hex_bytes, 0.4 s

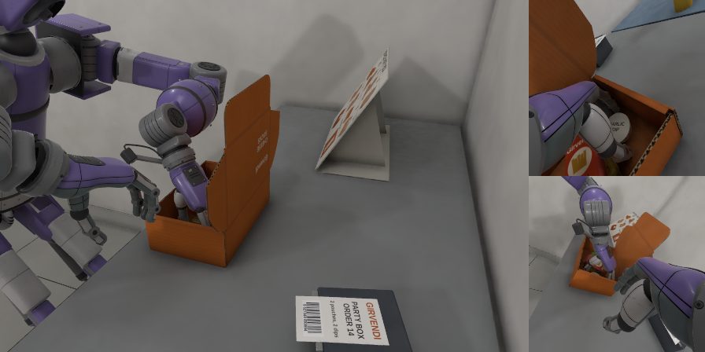R -206 324 463, 11 98 13, 64 -17 75, 51, tips 15 15 125, 21 79 125, 4 82 125, -12 80 122. L -128 463 623, 0 100 -1, -72 0 69, 64, tips 15 -7 124, 21 -86 126, 4 -86 125, -13 -83 122. Base. Camera 1336, 0 47 88, 100 0 0

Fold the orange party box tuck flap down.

8218198108037DD7DD7AE8017DE8018008138008008008008008008008008007E080080080054B8008008008008008008008008008007F4800800800800
